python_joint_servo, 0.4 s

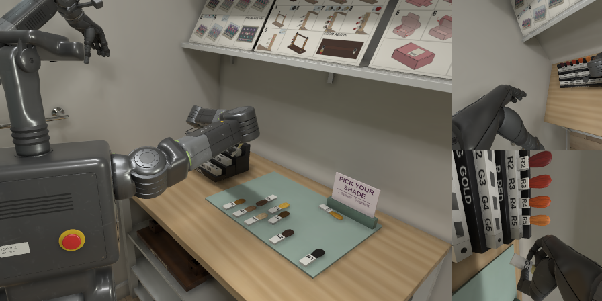R joints 121 66 -126 86 47 -95 50, 459 -618 140, -49 -51 -71, 70 -71 2, 10, tips 18 29 107, 18 64 108, 7 45 62, -10 43 56, -22 42 51. L joints 136 -9 -69 39 89 -90 25, 511 -123 508, 7 -4 -100, -86 50 -8, 96, tips 15 12 123, 21 -106 124, 4 -106 125, -13 -107 122, -28 -104 102. Torso joints 223. Base. Camera -660 -179 650, 87 -30 -39, -31 -95 3
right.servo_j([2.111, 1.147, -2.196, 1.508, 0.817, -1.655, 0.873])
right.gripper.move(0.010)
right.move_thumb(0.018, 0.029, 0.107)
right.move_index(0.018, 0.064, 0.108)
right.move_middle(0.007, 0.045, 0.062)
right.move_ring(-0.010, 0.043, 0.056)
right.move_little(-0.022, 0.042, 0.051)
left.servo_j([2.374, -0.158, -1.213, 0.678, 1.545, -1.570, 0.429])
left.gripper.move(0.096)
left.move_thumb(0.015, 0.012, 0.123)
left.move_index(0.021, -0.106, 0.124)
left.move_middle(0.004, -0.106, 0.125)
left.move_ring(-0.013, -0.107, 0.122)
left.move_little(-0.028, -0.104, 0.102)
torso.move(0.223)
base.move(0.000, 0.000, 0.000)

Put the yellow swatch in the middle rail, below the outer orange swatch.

right.servo_j([2.054, 1.228, -2.160, 1.735, 0.507, -1.500, 0.628])
right.gripper.move(0.000)
right.move_thumb(0.018, 0.035, 0.104)
right.move_index(0.019, 0.056, 0.105)
right.move_ring(-0.010, 0.044, 0.055)
right.move_little(-0.021, 0.042, 0.051)
left.servo_j([2.381, -0.162, -1.211, 0.667, 1.546, -1.572, 0.424])
torso.move(0.221)
